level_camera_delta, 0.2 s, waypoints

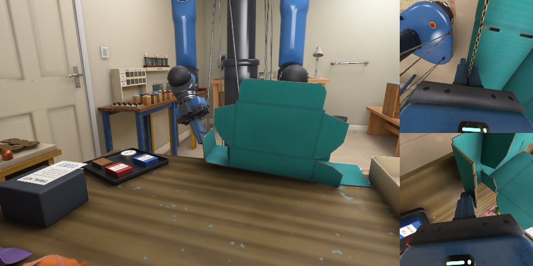R 2 207 699, 31 80 -51, 82 -50 -29, 0. L 242 254 716, -11 99 3, -32 -1 -95, 7. Base. Camera 288, -1 26 97, 100 2 0

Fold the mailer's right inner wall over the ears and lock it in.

R530480490502501516501 L495510500498503494493 B499500500
